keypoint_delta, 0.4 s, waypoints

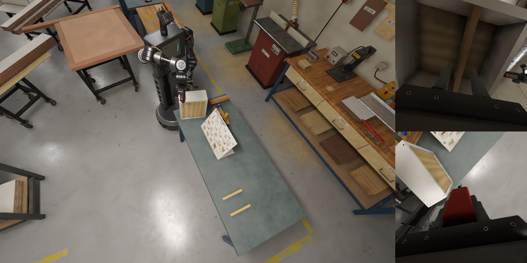R -85 1056 895, 0 100 1, -18 1 -98, 42. L -18 1391 1192, 14 0 -99, 0 -100 0, 40. Base. Camera 1575, 3 88 48, 100 -4 0

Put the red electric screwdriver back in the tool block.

R500499500498500491501500509 L496500521500499499500499499 B500500500
